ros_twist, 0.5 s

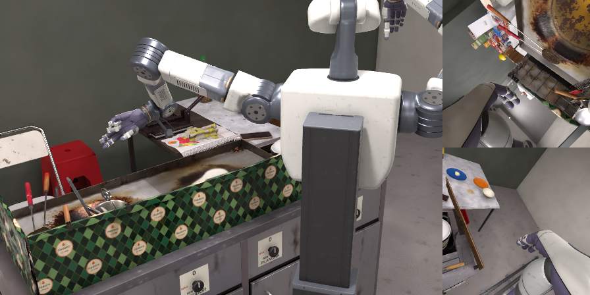R 642 -82 800, 0 0 -100, 100 0 0, 96, tips 15 -12 123, 21 106 124, 4 106 125, -13 107 122, -28 104 102. L 90 721 544, -99 5 -9, -8 -93 36, 65, tips 15 -7 124, 24 -87 126, 6 -87 126, -10 -40 66, -22 -39 60. Base. Camera -1330 -143 1236, 86 30 -41, 31 -95 -4

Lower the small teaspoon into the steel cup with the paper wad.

finished: true
